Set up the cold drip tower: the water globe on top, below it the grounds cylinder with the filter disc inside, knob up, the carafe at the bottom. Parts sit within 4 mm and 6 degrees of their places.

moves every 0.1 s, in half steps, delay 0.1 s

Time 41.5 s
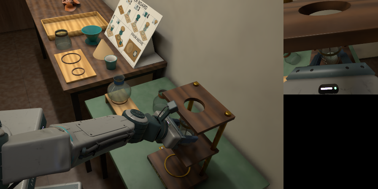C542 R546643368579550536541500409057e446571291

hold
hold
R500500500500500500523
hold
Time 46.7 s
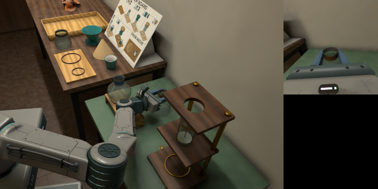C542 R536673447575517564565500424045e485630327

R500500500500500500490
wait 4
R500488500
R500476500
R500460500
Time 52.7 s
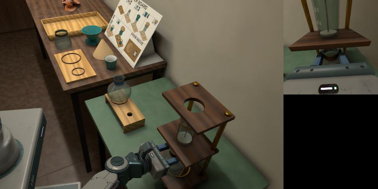C542 R542665366587518546547500412045e444625271

R517510507
R506514503
R500510500
hold
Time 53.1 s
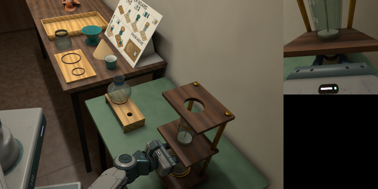C542 R547667369587518546547500412045e448627273

hold
hold
R500500500500500500522
hold
hold
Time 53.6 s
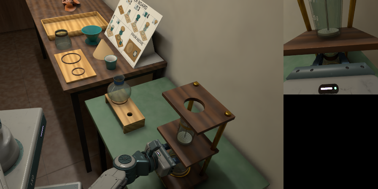C542 R546667369587517546547500412053e447627273

hold
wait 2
R487496492
R472492485
R459488477
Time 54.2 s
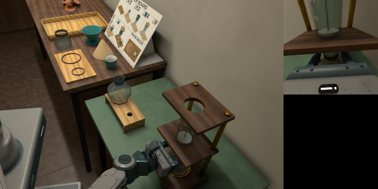C542 R546667368587518546547500412067e447627273

R451488476
R452488474
R455488480
R460496499498496502500
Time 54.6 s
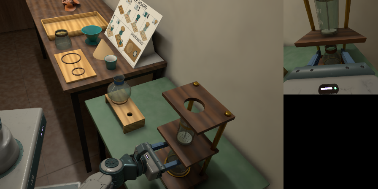C542 R536664363587517546547500412067e438625267

R460504522497490506500
R453512549494482509500
R446516572494476511500e530462517
R441516590492472511500
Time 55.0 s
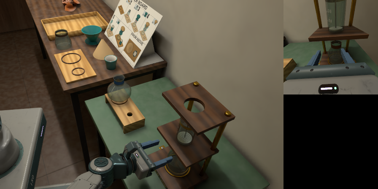C542 R527665367583522552553500415067e435621266

R438514595490470513503
R437504597490470511500
R435494597490470511503
R436478593490470509500
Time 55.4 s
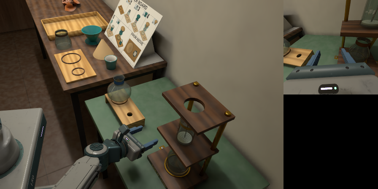C542 R514667387568531566569500428070e446611273

R435464589493470507505
R434458582493470507500e533416560
R432454578491472505500
R428452577491472505500
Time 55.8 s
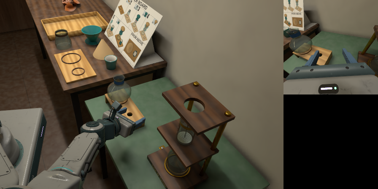C542 R500661405551539577583500445078e455596284

R431452576493474505500
R436456570493476503500
R442462567493478503500
R458474558495482503500
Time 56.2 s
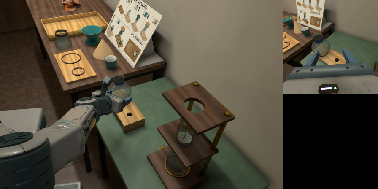C542 R485651421534545582592500461078e458579298

R474486546498488502500
R488496535498494500500
R498504524
R502506512
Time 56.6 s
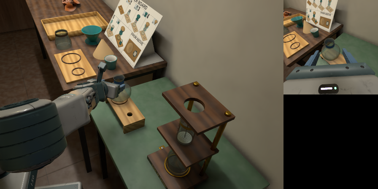C542 R479648431526548584595500470078e461572308

hold
hold
hold
hold
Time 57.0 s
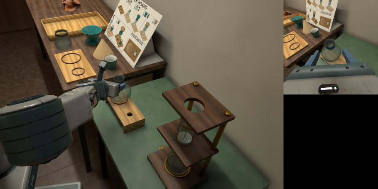C542 R479648433526548584595500470078e462572309

R504506511
R508514524
R512522538
R512526549
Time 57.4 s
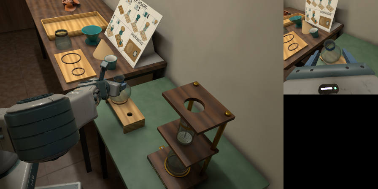C542 R480651436526548584595500470078e464574312

R514528551
R515526547e532522550
R511518534e522514538
R507512521e514512525
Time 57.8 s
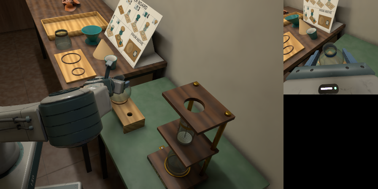C542 R483656446526548584596500470078e472579322

R504504511e506506511
Re501500504
hold
R498500500500500500460
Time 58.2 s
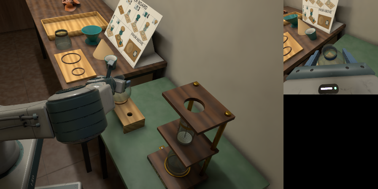C542 R484657448526548584595500470078e474580326

R500500500500500500460
R500500500500500500460
R500500498500500500460
R500500498500500500490
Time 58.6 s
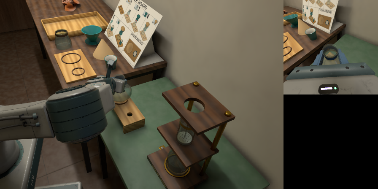C542 R484657448526548584595500470044e474580326

R500500500500500500490
R500500500500500500490
hold
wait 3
R500484500
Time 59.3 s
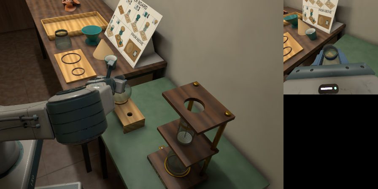C542 R484657448526548584595500470044e474581325

R500464500
R498438500
R498422500
R500410500
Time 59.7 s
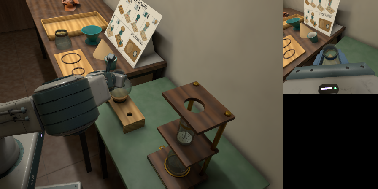C542 R484648448526548584595500470044e470574325

R502406498
R514404488
R530404477
R544408465502502498500
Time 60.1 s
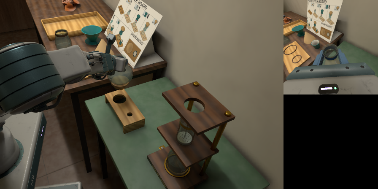C542 R486629447526549584595501470044e457558323

R554412456502504498500
R561416451500508498500
R561416449500512500500
R557416447500516500500
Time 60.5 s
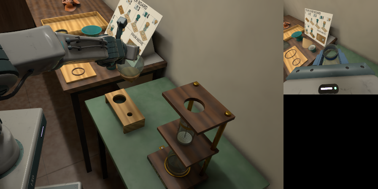C542 R497610437529548582594500466044e443549318

R558416445500520498500e435466499
R555414446500522498500e438468508
R554414446502522500500e439468516
R554414444502520500500
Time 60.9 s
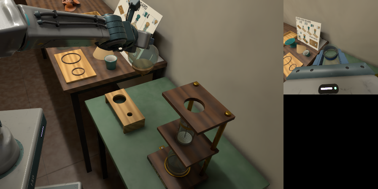C542 R509592426541549577588500453044e429541318

R554418440500518498500
R556428430500518498500
R555440422500518498500
R557450412500518498500
